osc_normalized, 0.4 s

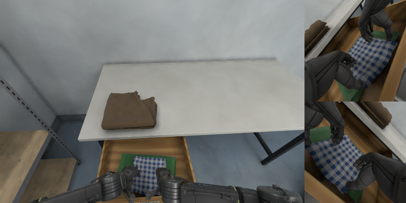R 312 -33 729, -13 5 -99, 98 12 -13, 48, tips 12 9 105, 18 70 106, 3 70 106, -11 70 102, -23 73 92. L 316 88 730, -11 -3 -99, -91 41 9, 51, tips 12 -7 104, 18 -71 105, 3 -71 105, -11 -72 102, -23 -74 92. Base. Head 0 46. Camera 133 1 1453, 70 0 -72, 0 -100 0

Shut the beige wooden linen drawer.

[-0.006, -0.018, 0.283, 0.019, -0.076, 0.000, -0.37, 0.006, -0.029, 0.000, 0.000, 0.029, 0.000, 0.000, 0.028, 0.000, 0.000, 0.029, 0.000, -0.001, 0.027, -0.005, -0.026, 0.025, 0.287, -0.029, -0.041, 0.001, -0.37, 0.006, 0.010, 0.000, 0.000, -0.009, 0.000, 0.000, -0.009, 0.000, 0.000, -0.015, 0.000, 0.000, -0.007, -0.002, 0.000, 0.000, 0.000, 0.000, 0.000]
